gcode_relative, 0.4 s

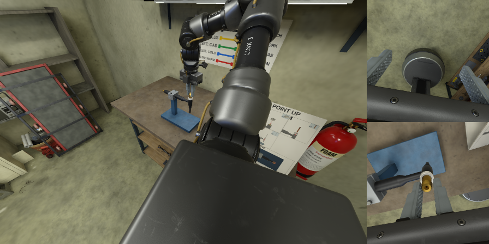R 300 -657 1078, -1 -2 -100, -95 30 0, 19. L 627 83 1104, 0 0 -100, 0 -100 0, 110. Base. Head -66 43. Camera 84 -79 1443, 30 -67 -68, -91 -41 0

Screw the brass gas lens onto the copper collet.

T1 G91 G1 X1.3 Y-23.2 Z0.3 A0.3 B0.0 C0.1 S29.6
M100 (base) 0.1 0.0 0.1
